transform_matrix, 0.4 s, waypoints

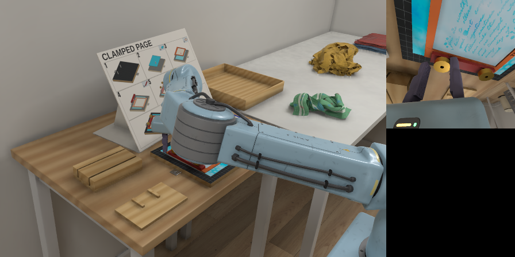R 643 -7 841, 1 0 -100, -86 -52 0, 36. Camera 44 682 1383, 56 -69 -46, -76 -65 5
matrix: 0.518 -0.855 0.006 0.643 -0.855 -0.518 0.000 -0.007 0.003 -0.005 -1.000 0.841; gripper: 0.036

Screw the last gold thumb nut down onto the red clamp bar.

matrix: 0.825 -0.565 0.005 0.644 -0.565 -0.825 0.003 -0.016 0.002 -0.006 -1.000 0.842
